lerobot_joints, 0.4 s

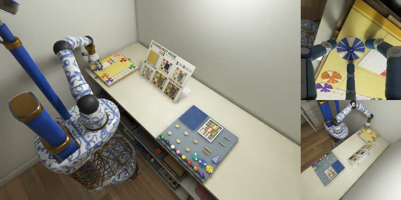R joints -81 54 -39 78 36 60 36, 359 472 37, 1 1 -100, 100 -1 1, 62, tips 0 -39 146, 34 19 147, -34 19 146. Torso joints 487. Base. Camera -74 -631 983, 43 44 -79, 72 -70 0
{"j1.pos": -80.5, "j2.pos": 53.8, "j3.pos": -38.6, "j4.pos": 78.4, "j5.pos": 35.6, "j6.pos": 59.7, "j7.pos": 36.5, "grip.pos": 44, "thumb_x.pos": 0.0, "thumb_y.pos": -38.8, "thumb_z.pos": 146.4, "index_x.pos": 34.0, "index_y.pos": 19.3, "index_z.pos": 146.8, "middle_x.pos": -34.0, "middle_y.pos": 19.3, "middle_z.pos": 146.5, "t1.pos": 487.4, "forward.pos": 0.0, "left.pos": 0.0, "turn_left.pos": 0.0}

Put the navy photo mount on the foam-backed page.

{"j1.pos": -80.5, "j2.pos": 50.5, "j3.pos": -39.2, "j4.pos": 79.7, "j5.pos": 33.7, "j6.pos": 61.4, "j7.pos": 34.6, "grip.pos": 44, "thumb_x.pos": 0.0, "thumb_y.pos": -40.4, "thumb_z.pos": 146.4, "index_x.pos": 35.1, "index_y.pos": 20.2, "index_z.pos": 146.7, "middle_x.pos": -35.1, "middle_y.pos": 20.3, "middle_z.pos": 146.4, "t1.pos": 487.4, "forward.pos": 0.0, "left.pos": 0.1, "turn_left.pos": 0.0}
